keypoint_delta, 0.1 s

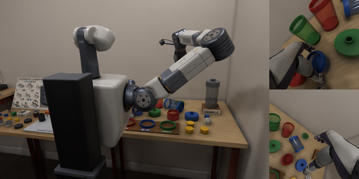R 254 237 1133, 0 100 0, 24 0 97, 96, tips 15 -12 123, 21 106 124, 4 106 125, -13 107 122, -28 104 102. L -7 529 1222, 0 100 0, -25 0 -97, 96, tips 15 10 124, 24 -103 125, 6 -103 125, -10 -40 66, -22 -39 59. Base. Camera 1391, -1 30 95, 100 5 0

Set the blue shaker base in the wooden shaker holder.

R500500500 L500507500t500499500i500500501m500500500r500500500l500500500
